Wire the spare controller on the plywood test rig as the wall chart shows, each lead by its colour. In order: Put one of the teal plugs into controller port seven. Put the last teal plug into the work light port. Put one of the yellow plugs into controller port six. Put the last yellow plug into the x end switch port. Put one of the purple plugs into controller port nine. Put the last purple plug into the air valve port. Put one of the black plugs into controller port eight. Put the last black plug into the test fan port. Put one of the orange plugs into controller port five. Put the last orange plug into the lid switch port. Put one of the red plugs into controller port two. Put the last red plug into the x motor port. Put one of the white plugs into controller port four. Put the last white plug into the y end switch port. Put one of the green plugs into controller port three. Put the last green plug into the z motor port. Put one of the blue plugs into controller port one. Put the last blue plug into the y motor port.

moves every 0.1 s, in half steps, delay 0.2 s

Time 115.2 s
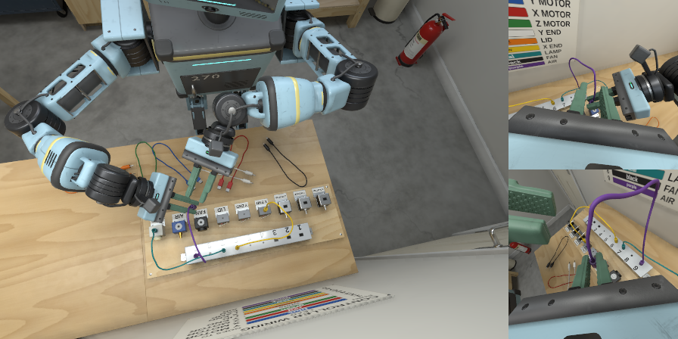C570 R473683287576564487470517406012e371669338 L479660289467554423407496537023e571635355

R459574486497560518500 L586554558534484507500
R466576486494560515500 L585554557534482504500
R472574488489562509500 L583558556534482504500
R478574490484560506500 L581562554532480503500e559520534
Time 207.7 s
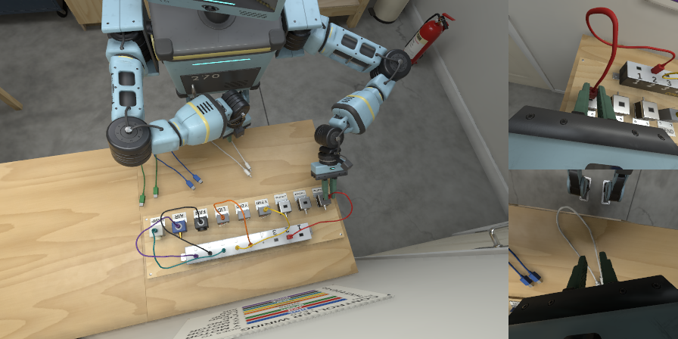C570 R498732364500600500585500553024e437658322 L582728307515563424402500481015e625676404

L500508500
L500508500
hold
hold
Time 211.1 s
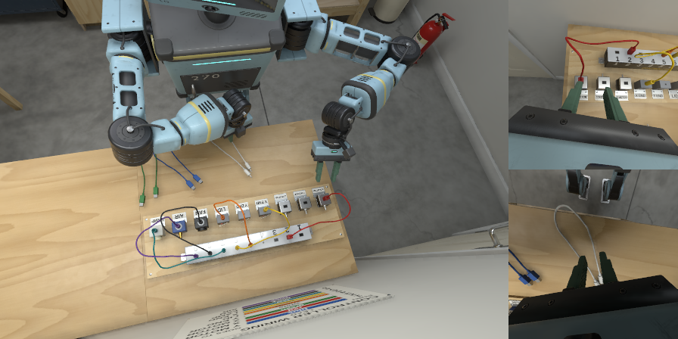C570 R500732364500600499585500553024e438658322 L573708317502579439400503500039e627666406

L478452500513514502500
L488470499509508501500
L496488499504504501500
L498498499502502501500
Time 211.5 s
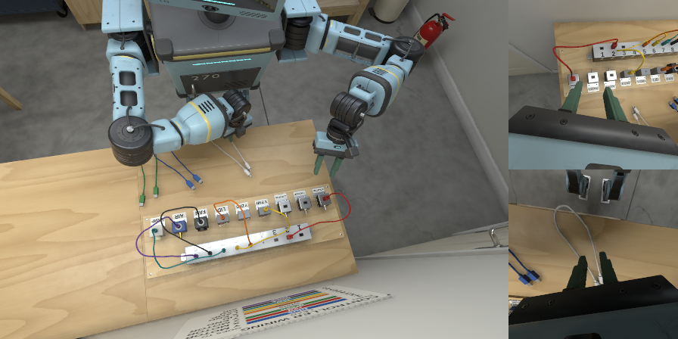C570 R500732364500600499585500553024e438658322 L568695317494586450401501513039e624659400

hold
hold
R500512500
R500524500e504508501
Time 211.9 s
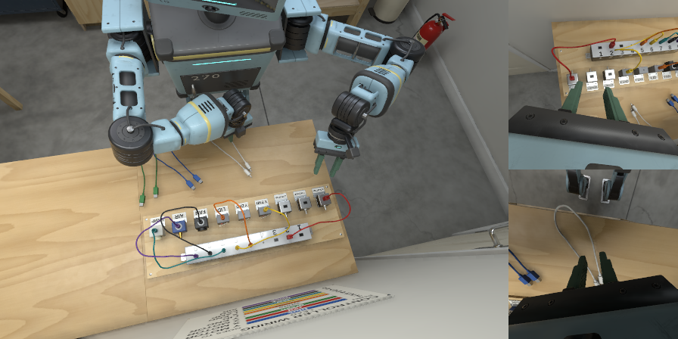C570 R500732364500600499585500553024e438658322 L567694317493587451401500514039e624659399

R499540502e509518501
R497554500e507528500
R498556499502498501500
R500546497
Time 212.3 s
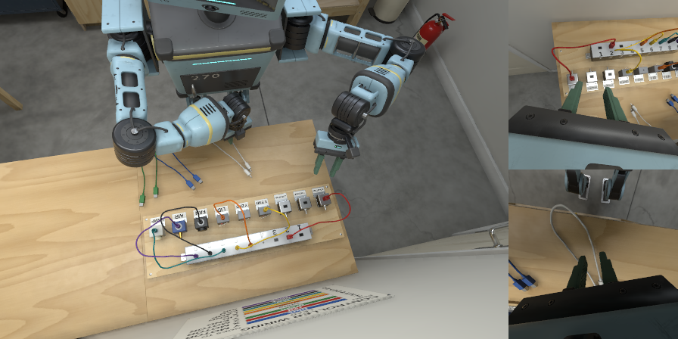C570 R499738364500600499585500553024e439660322 L567694317493587451401500514039e624659399

R500534500500500500500
R499520502498500499476
R500508500
R500504500500500500500
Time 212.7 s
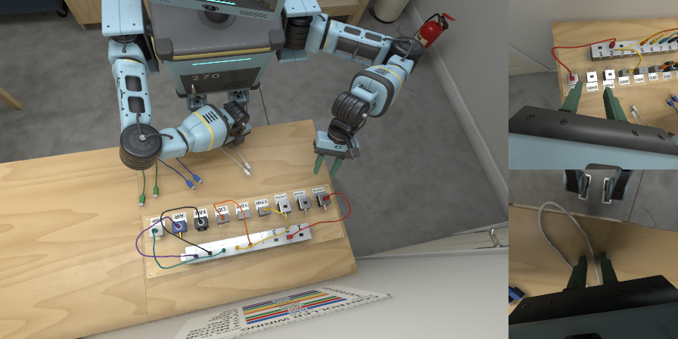C570 R499747364500600500584500554023e440667322 L567694317493587451401500514039e624659399

hold
R500498500
R500478500
R501450498500502500500
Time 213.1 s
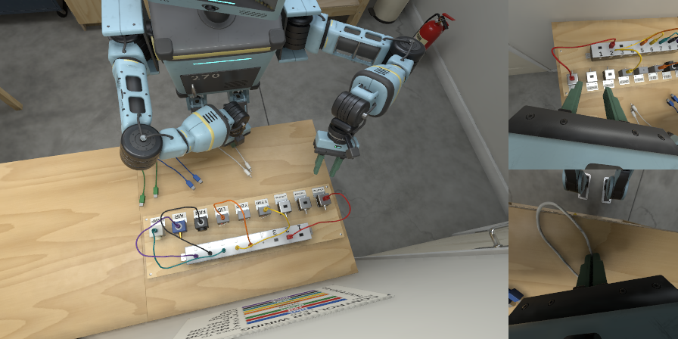C570 R499748364500600500584500554003e440667322 L567694317493587451401500514039e624659399

R502412497498510496500
R503384495496522492500
R506372492496542485500e468422504
R506372487494560477500e458420507 Le497494500
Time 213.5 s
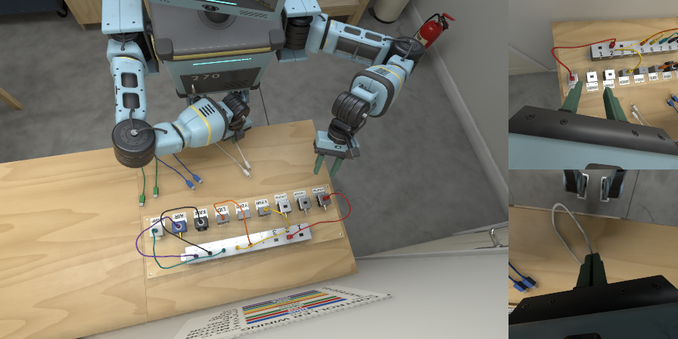C570 R500734363502600498587499549003e438661322 L567694317493587451401500514039e624659399

R509370484495570472500e450422512
R509370480498570472500e448428515
R510372475502568470500e447438517
R511370471504568466500e444436524
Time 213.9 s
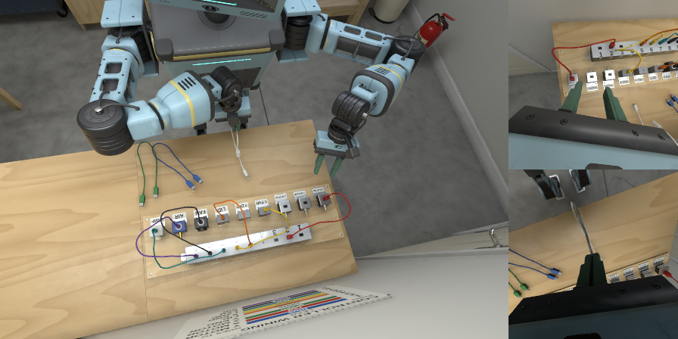C570 R501706360517598490598483507003e429644324 L567694317493587451401500514039e624658399

R510374468508566464500
R511372464510566461500
R511372459513564460500
R512376455516562460500e457464526 L497500500500500500505
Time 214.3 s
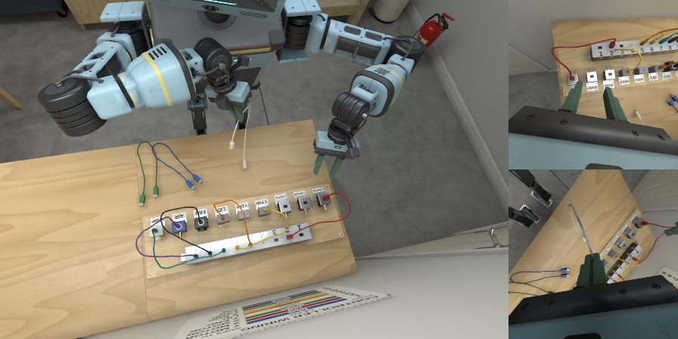C570 R503678354535592481582460458003e417631328 L567694317493587451401500514039e624658399

R512378448518560457500e462468527 L486498500498496499500
R512378440521558456500e465476522 L470494498498492499505
R511382432525556454500e474484516 L443492497496486499500
R513390426526554452500e484488513 L423490495494480498504
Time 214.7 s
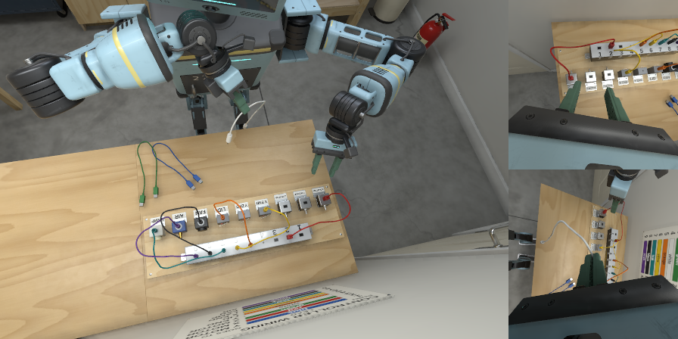C570 R506650344551581472539449423003e407623334 L565694317494586450401500512049e624658398

R512402423526550452500e487494508 L411488494491478499500
R511416425527544455500e493500503 L410488496490478498503
R510428429524538458500e496502499 L410486496490478498500
R511442432524532463500e501506496 L410488496490478500500
